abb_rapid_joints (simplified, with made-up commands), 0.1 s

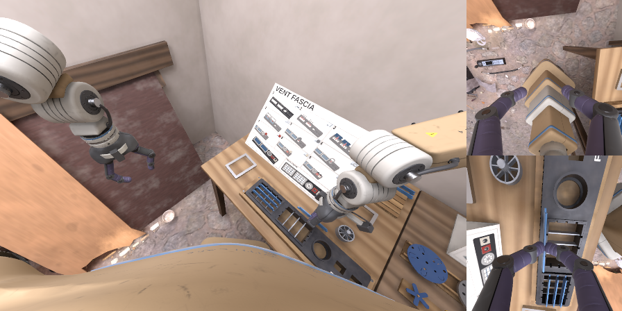R joints 95 33 -117 139 -71 -16 55, 238 -237 94, 1 -1 -100, -74 67 -1, 0, tips 0 -7 145, 0 7 146. L joints 111 50 -102 134 -84 12 -55, 293 298 209, 0 0 -100, 67 -74 0, 50, tips 0 34 146, 0 -33 147. Torso joints 568. Base. Camera 90 6 607, 58 4 -81, 8 -100 0
T_ROB_R: MoveAbsJ [95.1,32.7,-116.7,138.6,-71.0,-15.6,54.7], v10, fine, tool0;
T_ROB_R: g_MoveTo 0.0;
T_ROB_R: Set_thumb [0.0,-6.6,145.4];
T_ROB_R: Set_index [0.0,7.0,145.9];
T_ROB_L: MoveAbsJ [111.4,50.2,-102.1,133.8,-83.9,12.3,-54.8], v10, fine, tool0;
T_ROB_L: g_MoveTo 50.3;
T_ROB_L: Set_thumb [0.0,33.5,146.2];
T_ROB_L: Set_index [0.0,-33.3,146.9];
Set_torso [567.7];
Set_base [0.0,0.0,0.0];

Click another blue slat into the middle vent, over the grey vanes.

T_ROB_R: MoveAbsJ [94.3,20.1,-117.5,138.4,-69.3,-17.1,67.7], v600, fine, tool0;
T_ROB_R: Set_thumb [0.0,7.9,137.5];
T_ROB_R: Set_index [0.0,-15.1,133.6];
T_ROB_L: MoveAbsJ [111.4,50.3,-102.1,133.9,-83.9,12.3,-54.9], v10, fine, tool0;
T_ROB_L: g_MoveTo 50.1;
T_ROB_L: Set_thumb [0.0,33.8,146.4];
T_ROB_L: Set_index [0.0,-33.4,146.8];
